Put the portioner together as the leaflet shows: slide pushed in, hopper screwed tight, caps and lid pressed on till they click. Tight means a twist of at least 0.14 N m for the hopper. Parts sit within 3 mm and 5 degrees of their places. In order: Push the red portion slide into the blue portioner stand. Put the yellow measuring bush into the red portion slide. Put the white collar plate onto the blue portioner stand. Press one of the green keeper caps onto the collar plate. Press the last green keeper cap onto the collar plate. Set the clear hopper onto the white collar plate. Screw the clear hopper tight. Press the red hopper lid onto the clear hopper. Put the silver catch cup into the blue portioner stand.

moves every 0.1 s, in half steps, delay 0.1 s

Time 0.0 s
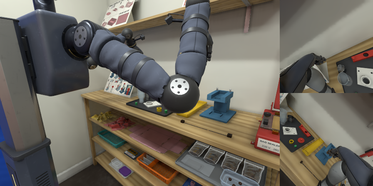C514 R561512396500600500553500585096t515488623i521606624m504606625r487607622l472604602e526524330 L503515508500600500447500415096t515512623i521394624m504394625r487393622l472396602e420507495

hold
B500500497
B501500490
B503500480
R501500498 B504500469
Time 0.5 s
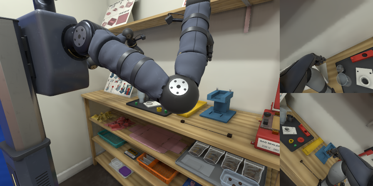C514 R561512393500600500555500584096t515488623i521606624m504606625r487607622l472604602e525524329 L505515507500600500445500416096t515512623i521394624m504394625r487393622l472396602e422507495

L504500498 B505500459
R500500496 B506500451
B507500443
B508500436
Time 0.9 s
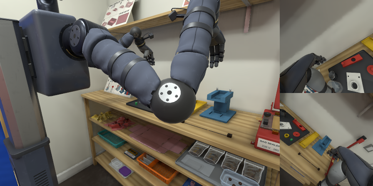C514 R562512375500600500565500576096t515488623i521606624m504606625r487607622l472604602e519524318 L521515495500600500435500424096t515512623i521394624m504394625r487393622l472396602e435507494

L501500498 B509499430
R501500498 B509499426
B510499423
B510499421
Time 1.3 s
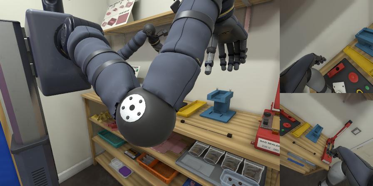C514 R558512345500600500580500560096t515488623i521606624m504606625r487607622l472604602e504524300 L544515471500600500420500440096t515512623i521394624m504394625r487393622l472396602e459507489

B510499419
B510499420
B510499422
B510499425
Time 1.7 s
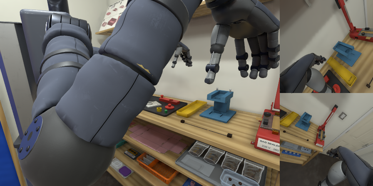C514 R546512314500600500592500539096t515488623i521606624m504606625r487607622l472604602e483524283 L563515439500600500408500461096t515512623i521394624m504394625r487393622l472396602e485507477

B509499429
B508499435
B507499442
R498500502 L498498502 B506500449
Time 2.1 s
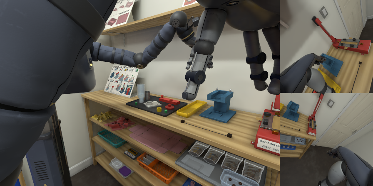C514 R530512290500600500598500519096t515488623i521606624m504606625r487607622l472604602e461524272 L573515409500600500402500481096t515512623i521394624m504394625r487393622l472396602e505507462

B505500458
L499500504 B504500467
R501498504 B503500476
B502500486
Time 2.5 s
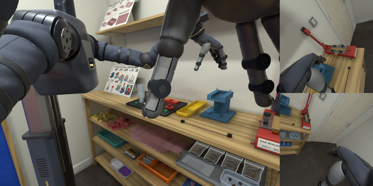C514 R519512278500600500600500507096t515488623i521606624m504606625r487607622l472604602e446525268 L575515391500600500400500492096t515512623i521394624m504394625r487393622l472396602e515507451

R501498504 L500500504
hold
hold
hold
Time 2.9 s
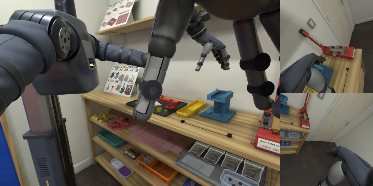C514 R518512277500600500600500506096t515488623i521606624m504606625r487607622l472604602e444524268 L575515389500600500400500494096t515512623i521394624m504394625r487393622l472396602e517507449

hold
hold
Li499500500m500504500
Li498500500m500524497r500516501l500505502
Li496500500m501551480r500543492l502529507
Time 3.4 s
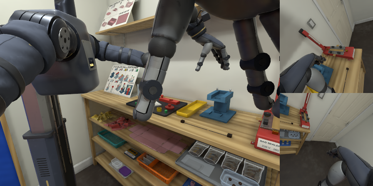C514 R518512277500600500600500506096t515488623i521606624m504606625r487607622l472604602e444524268 L575515389500600500400500494096t515512623i521394624m504394625r487393622l472396602e517507449

Li495500500m502556456r502563465l506558492
Lm502536456r503550448l507559464
Lm501514472r503524456l505535455
Ll501509468
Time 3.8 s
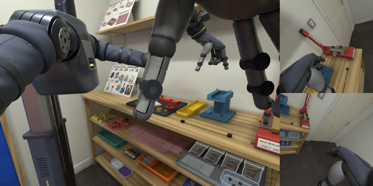C514 R518512277500600500600500506096t515488623i521606624m504606625r487607622l472604602e444524268 L575515389500600500400500494073t515512623i516395624m506454587r489456591l477452596e517507449

Lm500501495l500500488
L499500503t500499501i500499500r500499496l501500494
L497500519500502500500e501500523
L492500540500504500500l500499497e501496553
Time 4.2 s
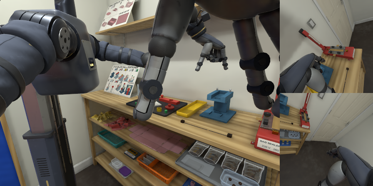C514 R518512277500600500600500506096t515488623i521606624m504606625r487607622l472604602e444524268 L575515389500600500400500494071t515512623i515396624m506457576r491460569l479462563e517508449

L486502563500508500500e499492584
L483504582500512500500e492486611
L480508598498516501500e481494617
L477512606499518503500e469512613
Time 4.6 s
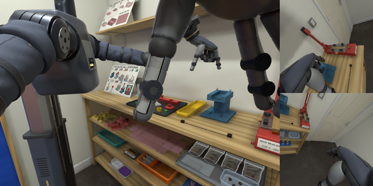C514 R518512277500600500600500506096t515488623i521606624m504606625r487607622l472604602e444524268 L573516402501600500400501500070t515511623i515396624m506456575r490460566l479461560e516506466

L476516608501520502500
L478518608500522500500
L478520608500522500500
L478524608501524502500
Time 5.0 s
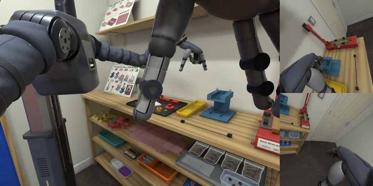C514 R518512277500600500600500506096t515488623i521606624m504606625r487607622l472604602e444524267 L568519425501600500401501515070t515511623i515395624m506456575r490460566l479461560e508510489

L478528608499524503500
L477530606498524501500
L476534604500524500500
L478536603500526500500
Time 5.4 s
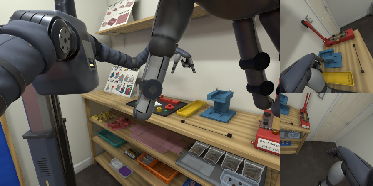C514 R518512277500600500600500506096t515488623i521606624m504606625r487607622l472604602e444524267 L563525448500600500405500532070t515511623i515396624m506456575r490460566l479461560e492514509

L480540602500526500500
L479544600500524500500
L478550599501524502500
L480554596501524502500
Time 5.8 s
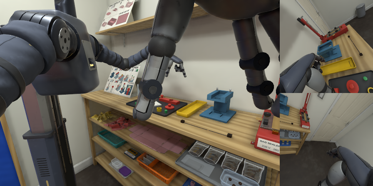C514 R518512277500600500600500506096t515488623i521606624m504606625r487607622l472604602e444524267 L558533470500600500413500550070t515511623i515395624m506456575r490460566l479461560e475515522

L481558593500524500500
L481562589500522500500
L481570585500520500500
L482576580500520500500
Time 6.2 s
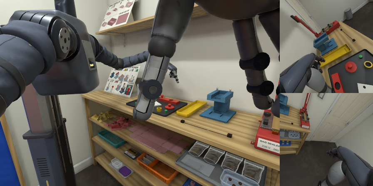C514 R518512277500600500600500506096t515488623i521606624m504606625r487607622l472604602e444524267 L554546491500600500423500564070t515511623i515395624m506456575r490460566l479461560e463514527

L486576568500518500500
L490570556502514499500
L492558540502510499500
L493546526502506499500
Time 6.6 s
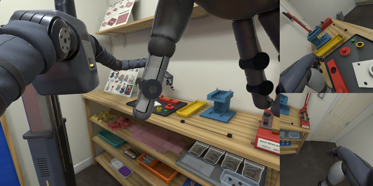C514 R518512277500600500600500506096t515488623i521606624m504606625r487607622l472604602e444524267 L551562506500600500432500573070t515511623i515395624m506456575r490460566l479461560e458517528

L496528512500504500500
hold
hold
hold
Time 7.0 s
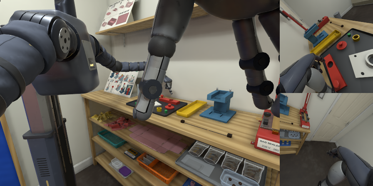C514 R518512277500600500600500506096t515488623i521606624m504606625r487607622l472604602e444524267 L550568509500600499435501576070t515511623i515396624m506456575r490460566l479461560e458519527

hold
hold
L498520501
L497540499501498502500
L497552499
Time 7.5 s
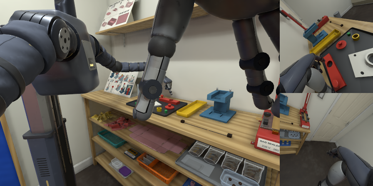C514 R518512277500600500600500506096t515488623i521606624m504606625r487607622l472604602e444524267 L550571509500600500434500575070t515511623i515396624m506456575r490460566l479461560e458519527

L499550498t500493501i500508501
L499544498t500492501
L500534500i500508501
L500520500t500495500i500506500
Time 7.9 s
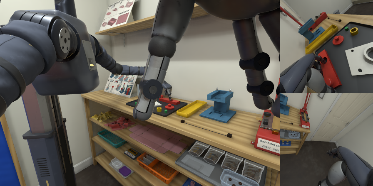C514 R518512277500600500600500506096t515488623i521606624m504606625r487607622l472604602e444524267 L550581509499600500434500575060t515504624i515403625m506456575r490460566l479461560e459523525

Lt500496500i500506500
Lt500498500i500502500
Lt500486501i500514501m500500498r500500499l500500499
Lt501470500i501529500m500500497r500500497l500500497
Lt502458497i503541496m500500497l501500497
Lm500500497r500500497
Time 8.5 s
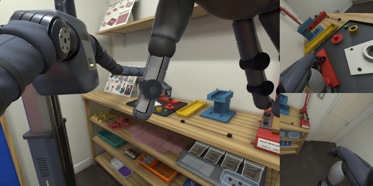C514 R518512277500600500600500506096t515488623i521606624m504606625r487607622l472604602e444524267 L550583509500600500434500575054t515500624i515407625m506456573r490460565l479461559e459524524

Lt502459495i503542494m500500497r500500497l501499498
Lm500500497l501500498
Lm500500497r499500497l500500498
L500498500m500500497r499500497l500500498
L500486500
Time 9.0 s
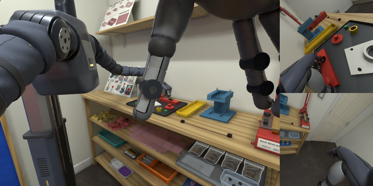C514 R518512277500600500600500506096t515488623i521606624m504606625r487607622l472604602e444524267 L550583509500600500434500575052t515499625i515407626m506456569r490460561l479460555e459524524

L500470500m500500497r500499497l500499498
L501452497
L505442492500498500500m500500497l500499498
L515430479500488500500
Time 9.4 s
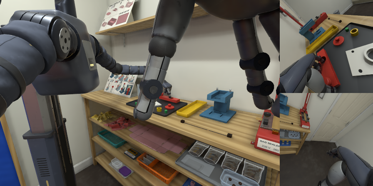C514 R518512277500600500600500506096t515488623i521606624m504606625r487607622l472604602e444524267 L550577509499600500434500575052t515499625i515407626m506456565r490459558l479459553e458522525

L523424465499478503500m500499498r500499499
L530426452497470503500
L536436443496466501500
L541446439496464501500r500499499l500499499
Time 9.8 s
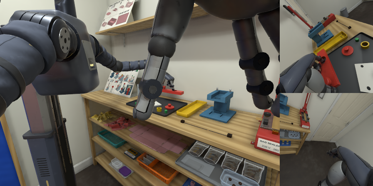C514 R518512277500600500600500506096t515488623i521606624m504606625r487607622l472604602e444524267 L554562502498600499423499564053t515499625i515407626m506455563r490458557l478459552e460518526

L541456441496464501500
L539464442496464501500
L538468442496464501500
L538472442496464501500
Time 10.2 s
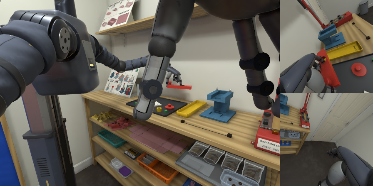C514 R518512277500600500600500506096t515488623i521606624m504606625r487607622l472604602e444524267 L563552489497600496409499542053t515499625i515407626m506455563r490457556l478458551e468519523

L538476442497464499500
L536480443497464499500
L536480443496464500500
L536482445496464500500
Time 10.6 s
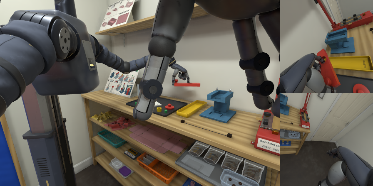C514 R518512277500600500600500506096t515488623i521606624m504606625r487607622l472604602e444524267 L571547477498600493401499516053t515499625i515407626m506455563r490457556l478458551e478521516

L536484445496464500500
L538488442497464499500
L537488441497464499500
L539490440497464499500
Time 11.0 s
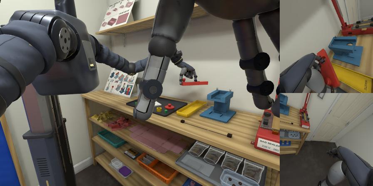C514 R518512277500600500600500506096t515488623i521606624m504606625r487607622l472604602e444524267 L579544464501599490401499489053t515499625i515407626m506455563r490457556l478458551e490523506

L539490440497464499500
L540492437497464499500
L543494434497464497500e550486425
L545498429497464497500
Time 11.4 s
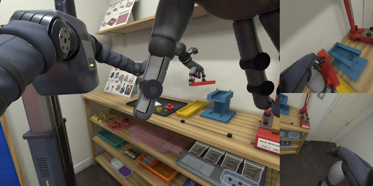C514 R518512277500600500600500506096t515488623i521606624m504606625r487607622l472604602e444524267 L587542453503599488406499465053t515499625i515407626m506455563r490457556l478458551e501523491

L545500429497466499500
L541504430499470498500
L540506437499474496500
L532508449499480496500
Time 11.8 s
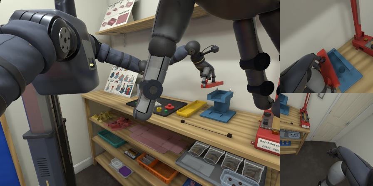C514 R518512277500600500600500506096t515488623i521606624m504606625r487607622l472604602e444524268 L598542436508599487420499440053t515499625i515407626m506455563r490457556l478458551e511518472

L522510463499486498500
L511506483
L503502497
hold
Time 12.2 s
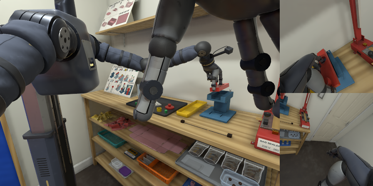C514 R518512277500600500600500506096t515488623i521606624m504606625r487607622l472604602e444524268 L603544427510599488427499432053t515499625i515407626m506455563r490457556l478458551e514515460

hold
hold
hold
L499518496504498499500
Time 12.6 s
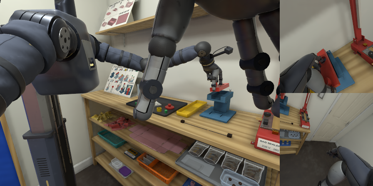C514 R518512277500600500600500506096t515488623i521606624m504606625r487607622l472604602e444524268 L603544427510599488427499432053t515499625i515407626m506455563r490457556l478458551e514515460

L498536494506498500500
L499536496
L498524501
L494512507
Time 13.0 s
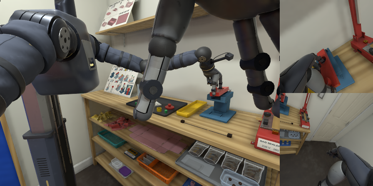C514 R518512277500600500600500506096t515488623i521606624m504606625r487607622l472604602e444524268 L603550427510599491428501431053t515499625i515407626m506455563r490457556l478458551e514517459

L493504509503500501500
L495502504507500506500
L501504497513500512500
L504510494515500516500e515464462
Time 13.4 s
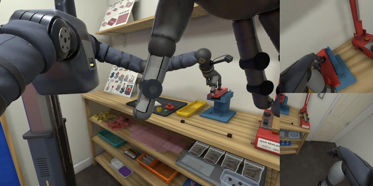C514 R518512277500600500600500506096t515488623i521606624m504606625r487607622l472604602e444524268 L602552427508600494427501431053t516499625i515407626m506455563r490457556l478458551e513518459

L504512494514500514500e514464464
L504514499e508480477
L503516501503500501500e503492492
L504512505e503494497
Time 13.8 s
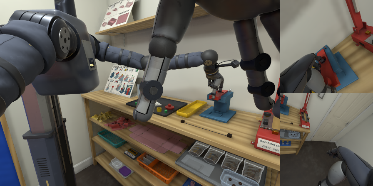C514 R518512277500600500600500506096t515488623i521606624m504606625r487607622l472604602e444524268 L603555427500600502427501431053t516499625i515407626m506455563r490457556l478458551e516512452

L507506506e504494499
L506502504e504494499
hold
hold
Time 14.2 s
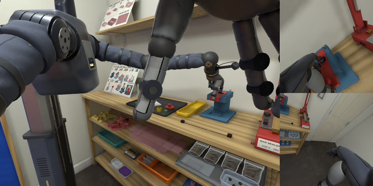C514 R518512277500600500600500506096t515488623i521606624m504606625r487607622l472604602e444524268 L604557428500600502427501431053t515499625i515408626m506455563r490457556l478458551e516511451

hold
Lt500469498i502532497
Lt500490501i501511501
Lt500501500i500499500
Lt500502500i500498500
Lt500502500i500497500
Lt500503500i500496500
Lt500511498i500490498m500501505r500500503l500502503
Lt500509498m500501506r500501504l500501503
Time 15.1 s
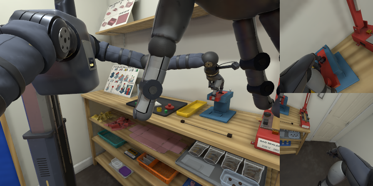C514 R518512277500600500600500506096t515488623i521606624m504606625r487607622l472604602e444524268 L604556428500600502427501431059t515503624i515403625m506455563r490457556l478458551e516511451

Lt500507499m500500506r500502507l501502506
Lt500502500m500500506r500501504l501501503
Lm500500506r500500504
Lr500500502l500500502
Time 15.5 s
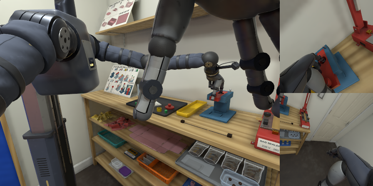C514 R518512277500600500600500506096t515488623i521606624m504606625r487607622l472604602e444524268 L604556428500600502427501431073t515513623i515395624m506456570r490459562l479460556e516511451

hold
Lr500500502
Ll500500502
Lr500500502
Lr500501501
